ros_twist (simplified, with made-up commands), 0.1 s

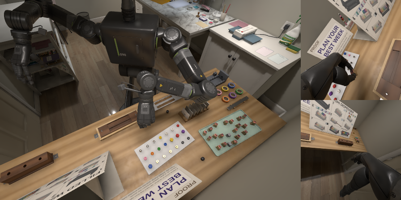R 318 -400 241, 0 0 -100, 100 0 0, 96, tips 15 -12 123, 21 106 124, 4 106 125, -13 107 122, -28 104 102. L 437 139 106, -9 -1 -100, -99 -11 9, 3, tips 15 -35 124, 16 -60 125, 7 -45 63, -10 -43 56, -22 -41 51. Base. Camera 721 218 694, -58 -9 -81, -15 99 0

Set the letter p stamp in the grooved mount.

right_twist: {linear: {x: 0.000, y: 0.000, z: 0.000}, angular: {x: 0.00, y: 0.00, z: 0.00}}
right_gripper: {position: 0.096}
right_thumb: {thumb_x: 0.000, thumb_y: 0.000, thumb_z: 0.000}
right_index: {index_x: 0.000, index_y: 0.000, index_z: 0.000}
right_middle: {middle_x: 0.000, middle_y: 0.000, middle_z: 0.000}
right_ring: {ring_x: 0.000, ring_y: 0.000, ring_z: 0.000}
right_little: {little_x: 0.000, little_y: 0.000, little_z: 0.000}
left_twist: {linear: {x: 0.040, y: -0.261, z: 0.002}, angular: {x: 0.00, y: 0.06, z: 0.86}}
left_gripper: {position: 0.000}
left_thumb: {thumb_x: 0.000, thumb_y: 0.000, thumb_z: 0.000}
left_index: {index_x: 0.000, index_y: 0.000, index_z: 0.000}
left_middle: {middle_x: 0.000, middle_y: 0.000, middle_z: 0.000}
left_ring: {ring_x: 0.000, ring_y: 0.000, ring_z: 0.000}
left_little: {little_x: 0.000, little_y: 0.000, little_z: 0.000}
cmd_vel: {linear: {x: 0.000, y: 0.000}, angular: {z: 0.00}}
